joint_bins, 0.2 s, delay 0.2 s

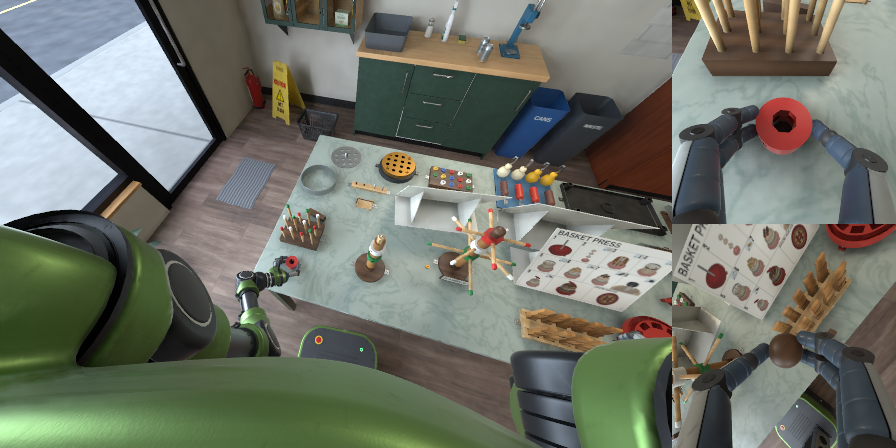R joints 88 25 80 68 -107 70, 269 -757 324, 51 -19 -84, -75 -57 -33, 28, tips 0 -23 144, 12 22 146, -12 22 146. L joints 45 -8 64 59 -85 -9, 412 286 24, 77 -17 -62, -21 -98 0, 54, tips 0 36 146, 12 -35 147, -12 -35 147. Torso joints 840. Base. Camera 97 11 1009, 49 10 -86, 20 -98 0

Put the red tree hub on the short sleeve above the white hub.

128 128 128 128 128 128 26 128 128 128 128 128 128 128 128 128 128 122 145 127 123 137 71 128 125 127 128 131 127 128 132 127 128 128 128 128
